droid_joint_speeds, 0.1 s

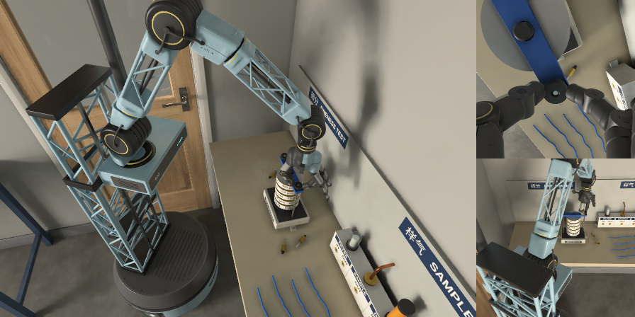R joints 2 28 8 106 -5 46 9, 691 52 265, 0 0 -100, 100 0 0, 22, tips 0 -24 175, 30 104 173, 0 21 178, -30 101 174. Torso joints 569. Base. Camera 689 -664 1093, -21 67 -71, 96 28 -2

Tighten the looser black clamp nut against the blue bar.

[-0.13, 0.00, -0.17, 0.00, 0.12, -0.01, 0.64, 0.95, 0.000, 0.000, 0.000, 0.000, 0.000, 0.000, 0.000, 0.000, 0.000, 0.000, 0.000, 0.000, 0.000, 0.000, 0.000, 0.00]
